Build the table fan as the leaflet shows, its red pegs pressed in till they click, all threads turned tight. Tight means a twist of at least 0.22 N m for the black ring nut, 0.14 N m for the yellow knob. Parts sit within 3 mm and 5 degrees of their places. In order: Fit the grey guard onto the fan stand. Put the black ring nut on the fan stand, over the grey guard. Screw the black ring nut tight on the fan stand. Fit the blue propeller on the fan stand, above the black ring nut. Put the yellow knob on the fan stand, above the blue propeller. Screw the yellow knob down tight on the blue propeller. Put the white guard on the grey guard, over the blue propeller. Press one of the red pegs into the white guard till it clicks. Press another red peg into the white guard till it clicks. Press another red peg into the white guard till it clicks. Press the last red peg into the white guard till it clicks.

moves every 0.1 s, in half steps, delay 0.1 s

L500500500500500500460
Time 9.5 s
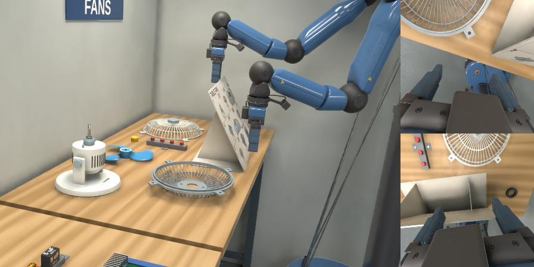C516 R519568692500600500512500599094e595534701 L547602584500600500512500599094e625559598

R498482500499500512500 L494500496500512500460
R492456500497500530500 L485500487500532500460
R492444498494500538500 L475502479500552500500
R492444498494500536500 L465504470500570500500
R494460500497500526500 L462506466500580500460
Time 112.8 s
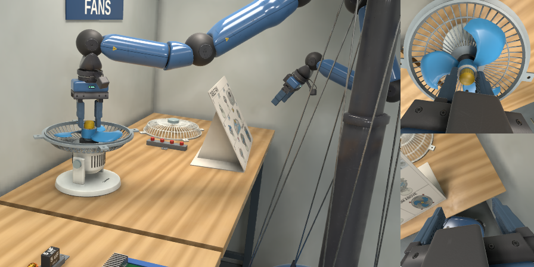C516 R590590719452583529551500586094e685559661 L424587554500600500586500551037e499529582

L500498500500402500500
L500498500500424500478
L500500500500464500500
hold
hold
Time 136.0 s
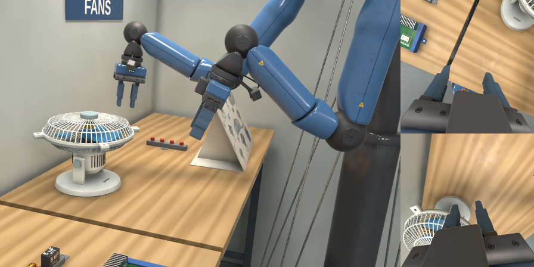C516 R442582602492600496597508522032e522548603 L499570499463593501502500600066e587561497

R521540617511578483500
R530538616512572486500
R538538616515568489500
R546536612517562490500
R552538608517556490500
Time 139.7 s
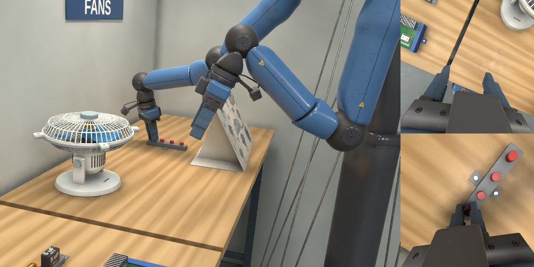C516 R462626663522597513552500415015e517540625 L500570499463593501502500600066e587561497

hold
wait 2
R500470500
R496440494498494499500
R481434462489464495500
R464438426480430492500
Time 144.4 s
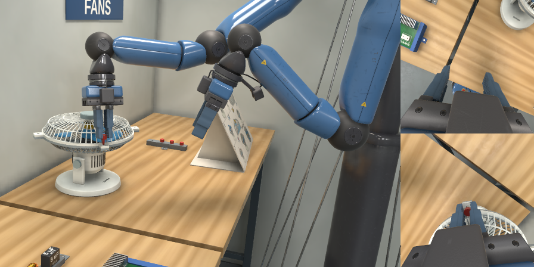C516 R442586523511597477413498451015e506526571 L501570499463593500502500600066e587561497

R502548501
R498540506
hold
hold
R497510512
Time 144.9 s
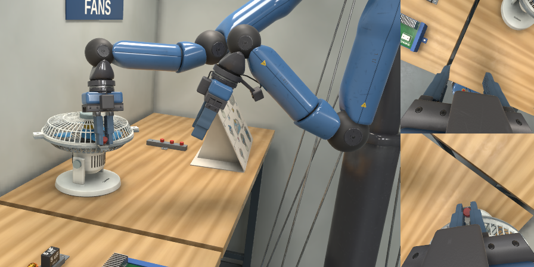C516 R442589521512597477413499451015e506526570 L500570498463593501502500600066e587561497

R496496516
R495492513
hold
R500496504
hold
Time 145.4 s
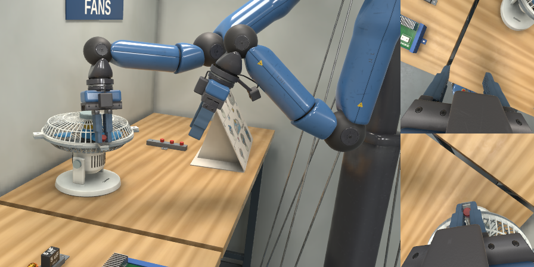C516 R441588524512597477413500451014e506527571 L499570499463593501502500600066e586562497

hold
hold
R500500496
R500500496
R501500498
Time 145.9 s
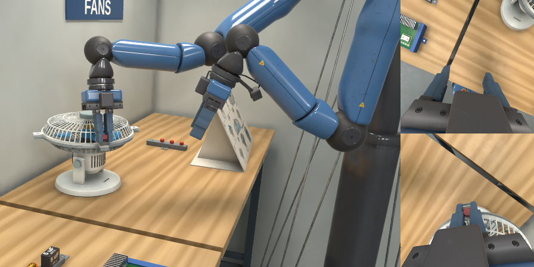C516 R442588523512597478413500451014e506527571 L500570499463593501502500600066e587561497

hold
hold
hold
R501494498
R500488500
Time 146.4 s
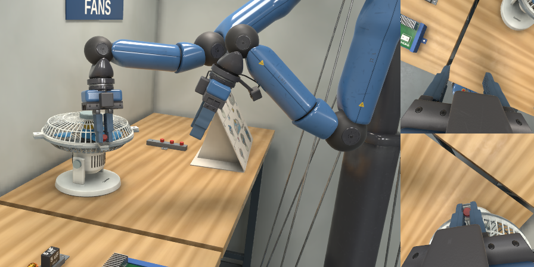C516 R442588523512597478413500451014e506527571 L500570499463593501502500600066e587561497

R500486500
R502488501
R500490500
R502498501
R500506500
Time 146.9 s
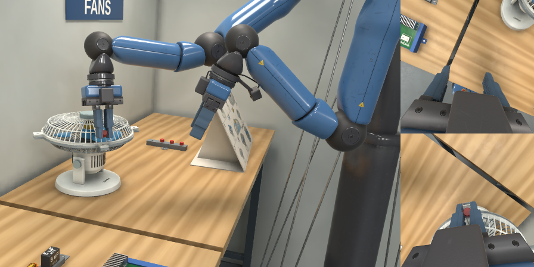C516 R442585522512597477413500451014e507527571 L500570499463593501502500600066e587561497

R500516500
R500518500
R500518500
R503516499
R501518498
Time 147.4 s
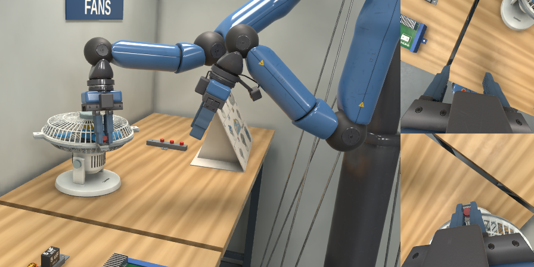C516 R442589522512597478413500451014e506527570 L500570499463593501502500600066e587561497

R503526499
R503532499
R502532501
hold
hold
R499520502
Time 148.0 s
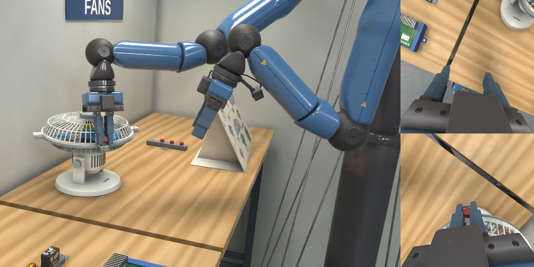C516 R442589522511597478413499451014e506526570 L501570499463593501502500600066e587561497

R498510504
R498502504
R498494504
hold
hold
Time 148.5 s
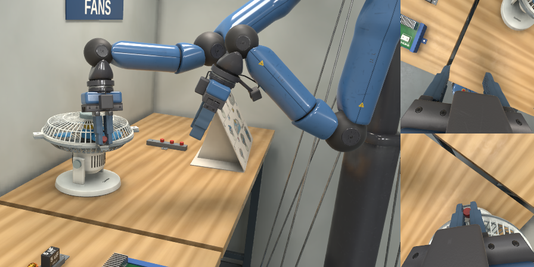C516 R442589522513597478413500451014e506527570 L499570499463593501502500600066e586562497

hold
hold
hold
hold
R499500502
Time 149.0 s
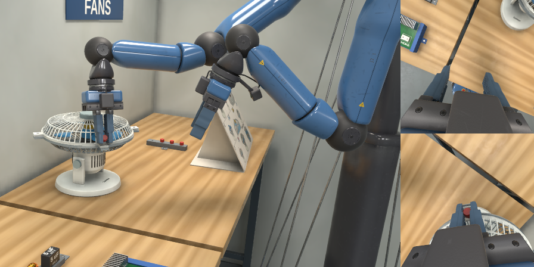C516 R442588523512597478413500451014e506527571 L500570499463593501502500600066e587561497

R498500506
hold
hold
hold
R501492498
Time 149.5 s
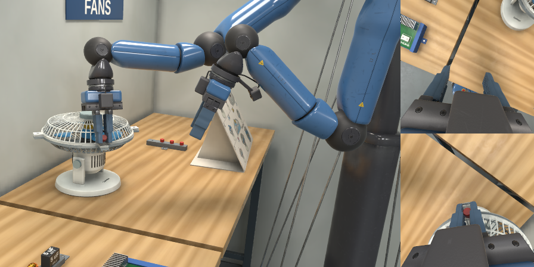C516 R441588523512597477413500451014e506527571 L500570499463593501502500600066e587561497

R501484498
R500484500
R502488501
R500490500
R500498500
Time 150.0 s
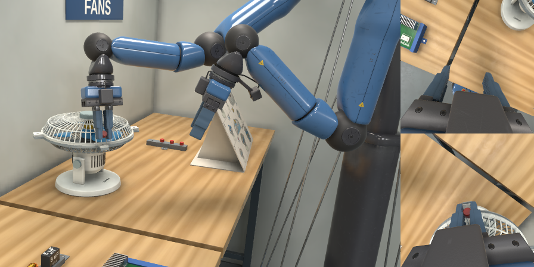C516 R441585523512597478413500451014e506527571 L500570499463593501502500600066e587561497

R500508500
R502516501
R500516500
R500516500
R501516498
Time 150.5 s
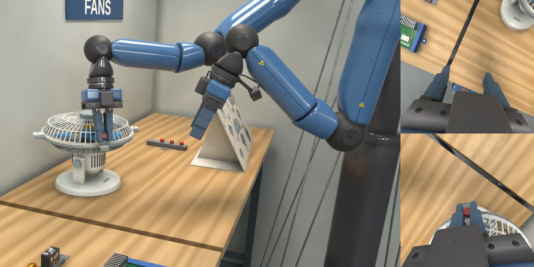C516 R441588523512597478413500451014e506527571 L500570499463593501502500600066e587561497

R501518498
R503522499
R503528499
R503530499
hold
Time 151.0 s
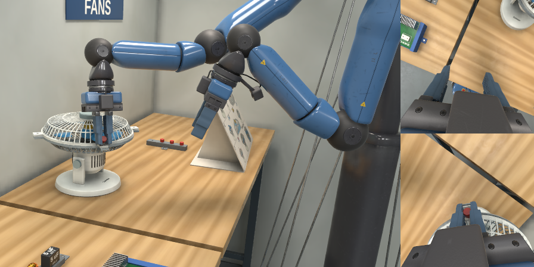C516 R441589523511597478413499451014e505526570 L500570499463593501502500600066e587561497

hold
R502520501
R502510501
R501502503
R501496503
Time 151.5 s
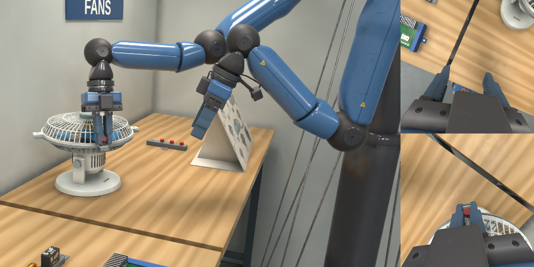C516 R441589523512597478413499451014e506526570 L500570499463593501502500600066e587562497

R501494503
hold
hold
hold
hold
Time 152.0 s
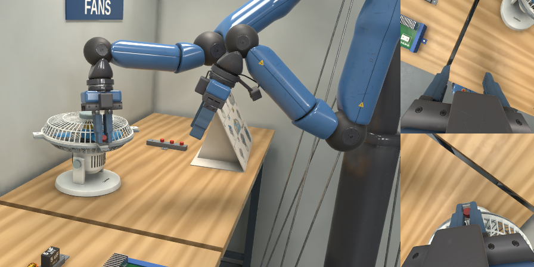C516 R441588523512597478413500451014e506527571 L500570499463593501502500600066e586562497

hold
R502492496
R505482493
R508464492
R505452493
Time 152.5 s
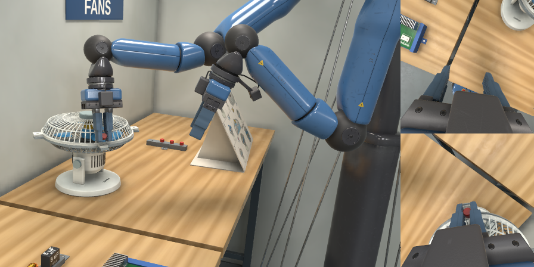C516 R442587522512597477413500451014e506527570 L499570499463593501502500600066e587561497

R503466497
hold
hold
hold
hold
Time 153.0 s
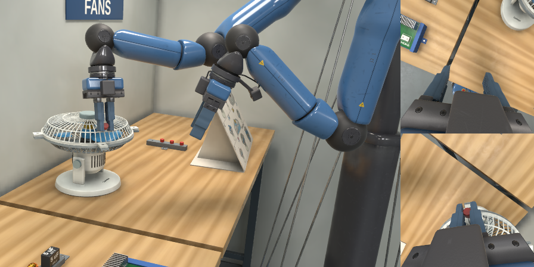C516 R443580521512597478413500451014e507527570 L500570499463593501502500600066e587561497

hold
hold
R502498501
hold
hold
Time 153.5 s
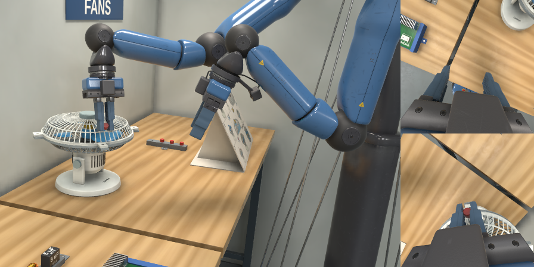C516 R443580522512597478413500451014e507527570 L500570499463593501502500600066e587561497

R514482519502500501500
R533468540503500503500
R553482561505498509500
R566502575506496511500
R572524582505498513500
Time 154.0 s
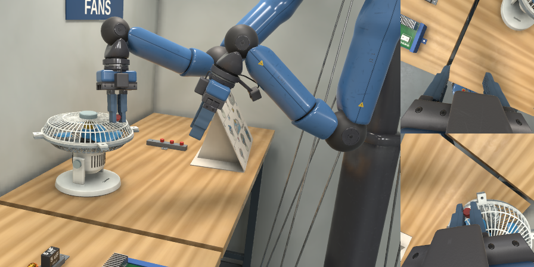C516 R451576532507598480413496450014e514537575 L499570499463593501502500600066e587561497

R575544585505498513500
R573566585510496506500
R570580577515496495500
R563590572516498494500
R558594568512498496500
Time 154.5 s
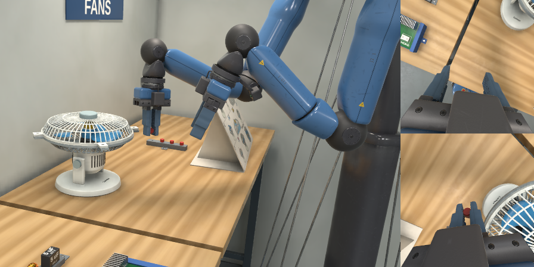C516 R472595556503599490415498447014e542556590 L500570499463593501502500600066e587561497

R557594565510498502500
R557594565509498504500
R557592565508498506500
R554590562507498505500
R538578544506498502500
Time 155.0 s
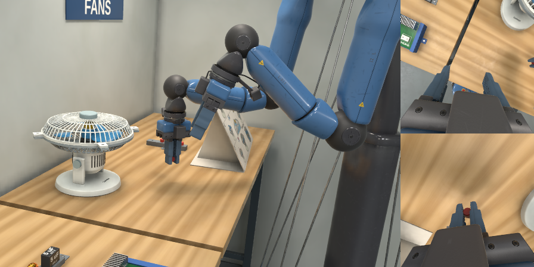C516 R486618572501600498416500446014e559561598 L500570499463593501502500600066e587561497

R516562520504500502500
R505538504
R500514500
hold
hold
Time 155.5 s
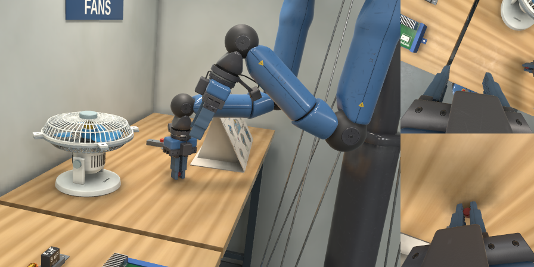C516 R490630577500600500416500446014e566562600 L499570499463593501502500600066e587561497

hold
hold
R501504498
R501510498500500500520
hold
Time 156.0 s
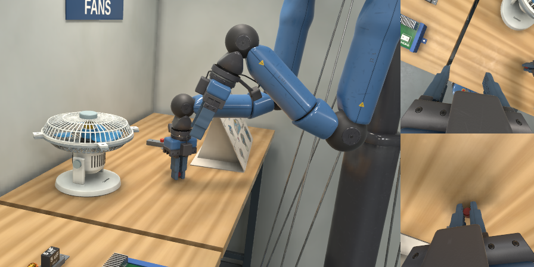C516 R490631576500600500416500446014e566562600 L500570499463593501502500600066e587561497

R500502500
hold
hold
hold
hold
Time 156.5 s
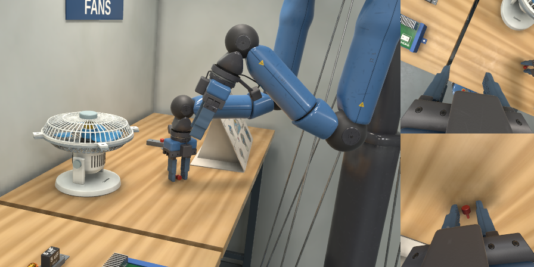C516 R490631576500600500416500446034e565562600 L500570499463593501502500600066e587561497

hold
hold
R500492500515498511500
R501484503530498521500
R501484503539498527500
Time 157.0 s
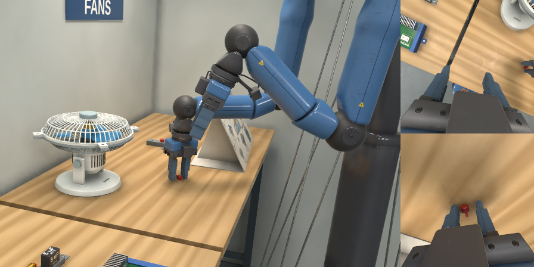C516 R490630577494600508417500445034e566562600 L499570499463593501502500600066e587561497

R501488503542498528500
R501488503546498530500
R501490503547498533500
R499492502547498533500
R499492502549498533500
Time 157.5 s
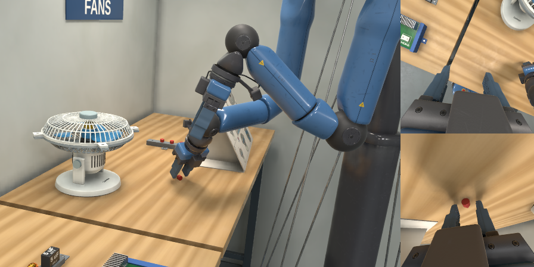C516 R490627577467582547418499443034e569562600 L500570499463593501502500600066e587561497

R501490503551498534500
R502488501547498533500
R501492498529498519500
R500496500
R499498502500500500500
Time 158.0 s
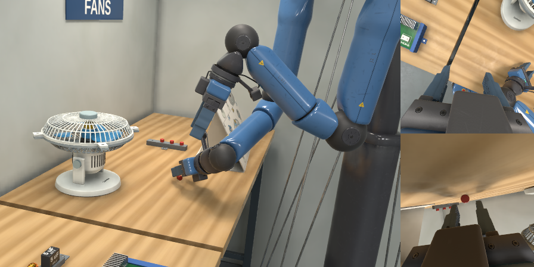C516 R490625577449548571419500442034e564561593 L500570499463593501502500600066e587561497

R501500503
R502502501
R502508501
R500514500
R500516500
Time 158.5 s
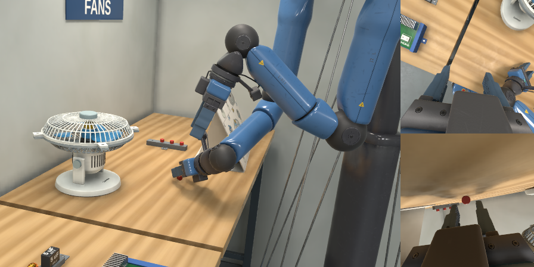C516 R490626578449549571419500442034e564561592 L500570499463593501502500600066e587561497

R500514500500502500500
R500508500
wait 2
R500500500500500500466
hold
R500498500
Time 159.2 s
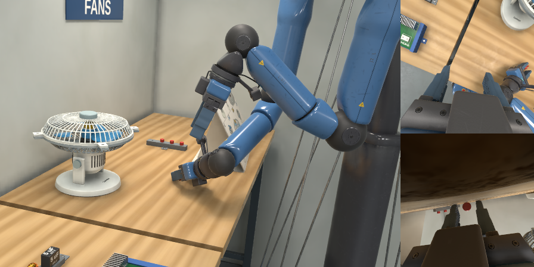C516 R490629577450549571418500442034e562561591 L500570499463593501502500600066e587561497

hold
hold
hold
hold
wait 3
R500474500494502504500
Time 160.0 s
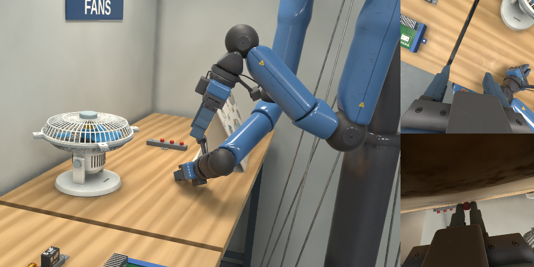C516 R490629577450549571418500442014e562561591 L500570499463593501502500600066e587561497

R496448498484504508500
R481436499460514518500
R467432497436526528500
R458428496427532530500
R455428494426534528500
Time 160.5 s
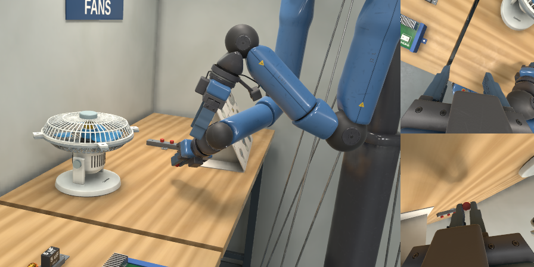C516 R486615577450562560414473456014e568562599 L500570499463593501502500600066e587561497

R453428493425538523500
R453428493427542519500
R453430493427544515500
R453430493427544509500
R451430493429546503500
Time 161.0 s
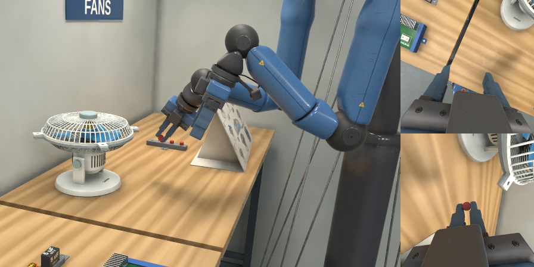C516 R473595575451584525419446522014e569562601 L500570499463593501502500600066e587561497

R449434492429548499500
R440448492429548494500
R436464493430546490500
R455496494448534489500
R480522496468520493500
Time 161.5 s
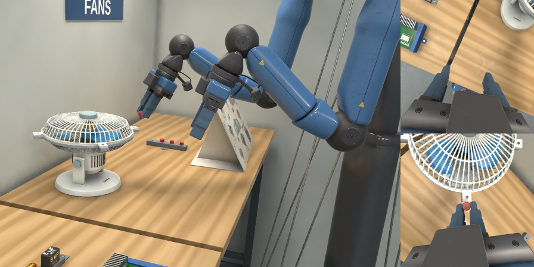C516 R458580573456589485443485581014e555560598 L500570499463593501502500600066e587561497

R496522498484510498500
hold
hold
hold
hold
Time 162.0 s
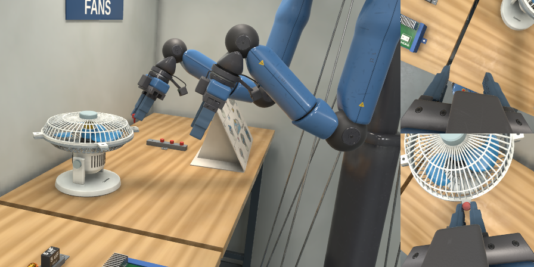C516 R455583573457587476451500587014e554560599 L500570499463593501502500600066e587561497

hold
R498500499
hold
hold
hold
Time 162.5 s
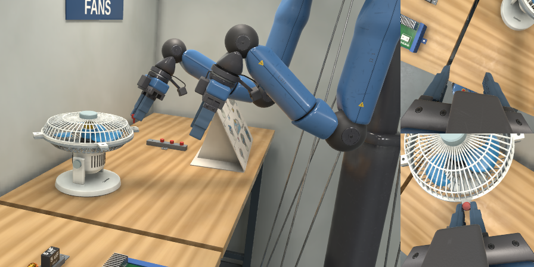C516 R455583573457587476451500587014e554560599 L500570499463593501502500600066e587561497

R501508498
R501514498501500498500
R501514498
R501510498
R502508501
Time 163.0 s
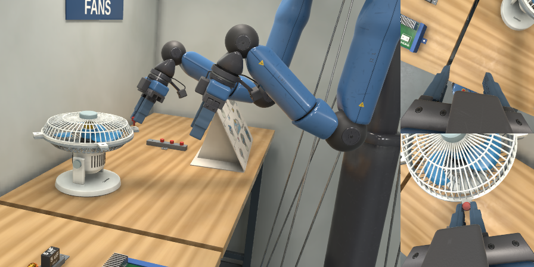C516 R455586572458588477451500587014e554560599 L500570499463593501502500600066e587561497

R502508501
hold
hold
hold
hold
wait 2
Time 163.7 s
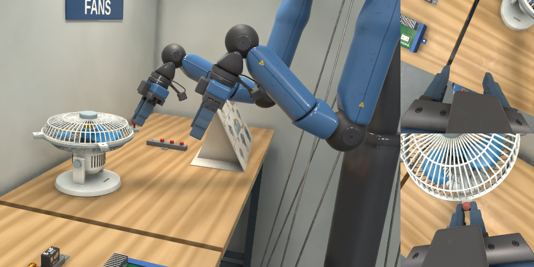C516 R455587572458588477451500587014e555560599 L500570499463593501502500600066e587561497

hold
R503498499
R503500497
hold
R503502499
R503504499
R503506499
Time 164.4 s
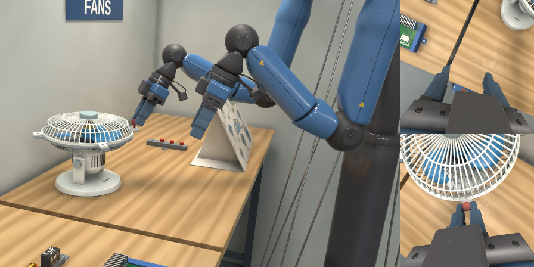C516 R456587572458587477451500587014e555561599 L500570499463593501502500600066e587561497

R503508499
R503510499
hold
hold
hold
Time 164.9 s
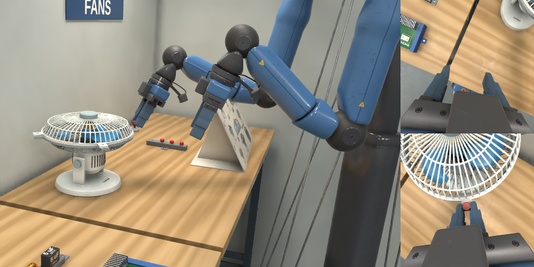C516 R456588572457587477451499587014e556561599 L500570499463593501502500600066e587561497

R503500499
R503498499501500498513
hold
hold
hold
hold
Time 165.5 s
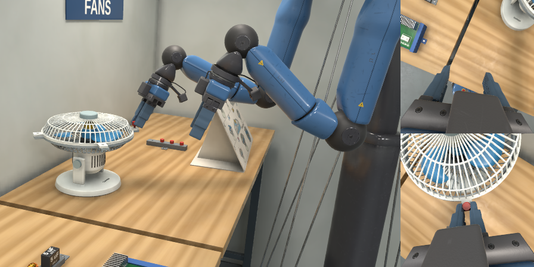C516 R456588572458588477452499587014e556561599 L499570499463593501502500600066e587561497

R500498500
hold
R494496498503500493500
R491492496508500486500
R487492495510500482500
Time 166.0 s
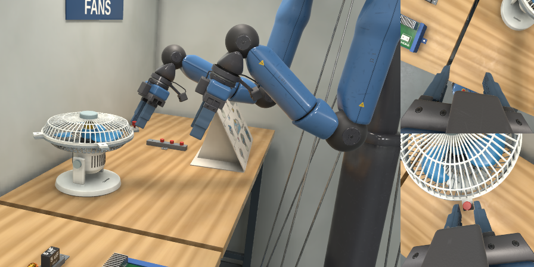C516 R456588572460589478451500587027e554560599 L500570499463593501502500600066e587561497

R490492494510500482500
R495494496
hold
hold
R501498503500500500500
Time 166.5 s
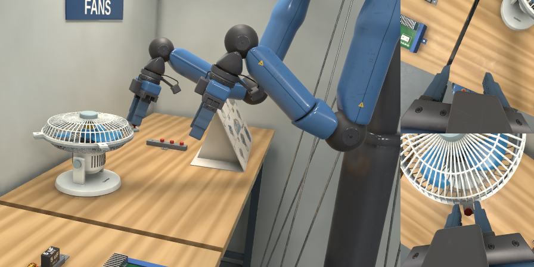C516 R453587570470594484451500587027e545558596 L499570499463593501502500600066e587561497

R499500502500500500473
R500500500
hold
hold
hold
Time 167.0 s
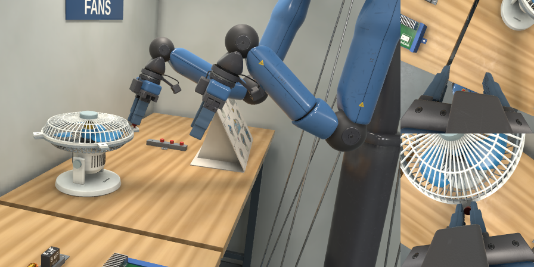C516 R453586571470594484451500587015e545558596 L500570499463593501502500600066e587561497

hold
hold
R499506497
R499514497
R498518499
R498522499
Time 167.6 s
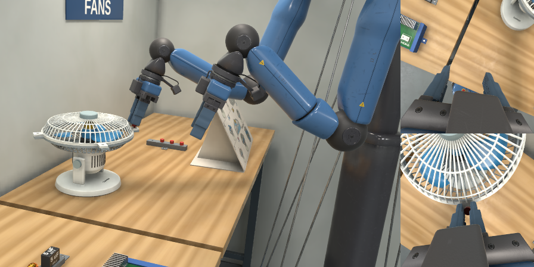C516 R453587571469594484451499587014e545558596 L500570499463593501502500600066e587561497

R496528498
R496530498
R496526498
hold
hold
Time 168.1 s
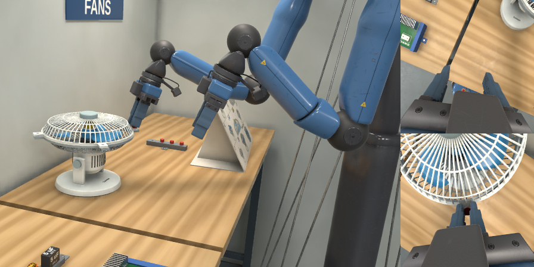C516 R453588571468593483452499587014e545558596 L501570499463593501502500600066e587561497

R498510499
R500496500
R500494500
hold
hold
